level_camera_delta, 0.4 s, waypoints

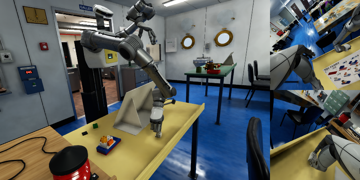R 104 455 679, -1 100 -3, -39 -4 -92, 12, tips 15 31 133, 17 72 135, 7 47 75, -11 44 67. L 81 -65 1039, -7 99 8, -86 -10 51, 104, tips 9 10 133, 25 -112 135, 6 -113 135, -11 -113 131. Base. Camera 477, -2 27 96, 100 8 0

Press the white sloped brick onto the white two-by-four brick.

R500493500501501499488t505538483i506462482m500500496r500501496 L500500500
